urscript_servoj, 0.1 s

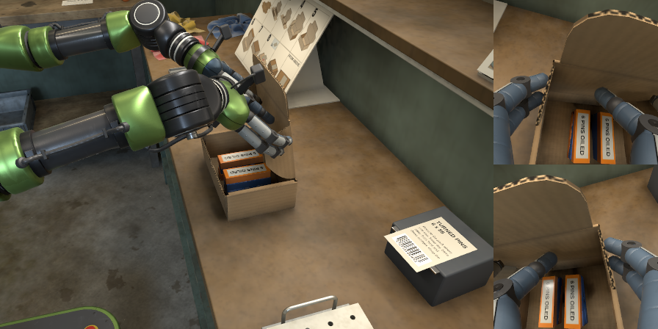R joints -8 2 97 56 -54 65, 639 -64 165, 76 16 -63, 5 -98 -20, 53, tips 0 -29 146, 12 38 147, -12 43 147. L joints -8 0 99 53 -51 69, 634 75 164, 77 -11 -63, 2 -98 19, 52, tips 0 30 146, 12 -37 146, -12 -42 147. Torso joints 757. Base. Camera 436 -661 554, 20 78 -60, 97 -25 0
servoj([-0.1324, 0.0334, 1.6992, 0.9743, -0.9508, 1.1427]) # right
rq_move(149) # right
set_thumb([0.000, -0.029, 0.146]) # right
set_index([0.012, 0.038, 0.147]) # right
set_middle([-0.012, 0.043, 0.147]) # right
servoj([-0.1377, 0.0045, 1.7298, 0.9278, -0.8954, 1.1982]) # left
rq_move(149) # left
set_thumb([0.000, 0.030, 0.146]) # left
set_index([0.012, -0.037, 0.146]) # left
set_middle([-0.012, -0.042, 0.147]) # left
set_torso([0.757])
set_base([0.000, 0.000, 0.0000])

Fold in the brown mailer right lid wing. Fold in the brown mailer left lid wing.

servoj([-0.1335, 0.0345, 1.6971, 0.9754, -0.9521, 1.1417]) # right
rq_move(160) # right
set_thumb([0.000, -0.024, 0.146]) # right
set_index([0.012, 0.037, 0.147]) # right
set_middle([-0.012, 0.041, 0.147]) # right
servoj([-0.1383, 0.0057, 1.7269, 0.9290, -0.8990, 1.1955]) # left
rq_move(160) # left
set_thumb([0.000, 0.025, 0.146]) # left
set_index([0.012, -0.037, 0.147]) # left
set_middle([-0.012, -0.041, 0.147]) # left
set_base([0.000, 0.000, 0.0001])
